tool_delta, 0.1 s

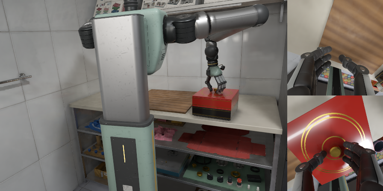R 415 343 1252, 11 99 -3, 58 -9 -81, 46, tips 0 -32 145, 23 30 147, 0 32 147, -23 27 146. L -53 299 1568, 0 100 1, 99 0 -15, 19, tips 0 19 145, 23 -18 146, 0 -18 146, -23 -18 147. Base. Camera 495, -2 27 96, 100 7 0

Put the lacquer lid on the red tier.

R500500494500500500498t500501500i500500500m500498500r500502500 L500500500500500500499t500500500i500499500m500500500r500499499 B500500500
